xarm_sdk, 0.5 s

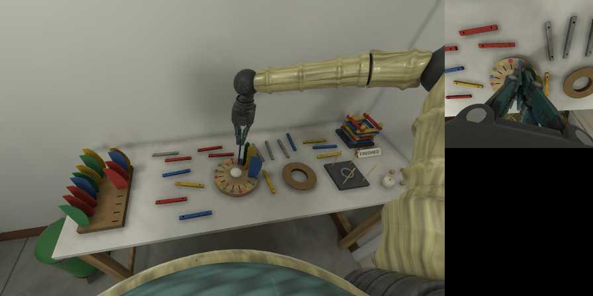R 675 -247 164, -8 4 -100, -47 -88 0, 6. Base. Camera 127 -21 729, 66 -18 -73, -26 -97 0
arm.set_servo_cartesian([675.2, -247.0, 164.2, 179.7, 5.3, -28.3])
arm.set_gripper_position(42)
base.move(0.0, 0.0, 0.0)

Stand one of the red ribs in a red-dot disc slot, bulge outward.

arm.set_servo_cartesian([675.0, -246.9, 163.3, 179.8, 5.3, -28.3])
arm.set_gripper_position(91)
